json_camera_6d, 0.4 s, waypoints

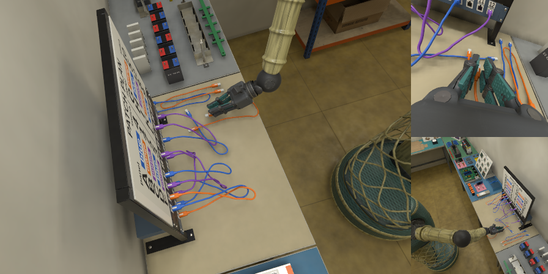R 35 -107 1047, -83 41 38, -21 -85 47, 12. Base. Camera 1757, -12 -46 -88
{"arm": {"position": [0.035, -0.107, 1.047], "rotation": [-0.519, -0.314, -0.795, -0.210, -0.855, 0.474], "gripper": 0.012}, "base": [0.000, 0.000, 0.000]}

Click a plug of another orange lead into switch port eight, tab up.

{"arm": {"position": [0.118, -0.090, 0.996], "rotation": [-0.494, -0.311, -0.812, -0.256, -0.841, 0.477], "gripper": 0.000}, "base": [0.000, 0.000, 0.000]}
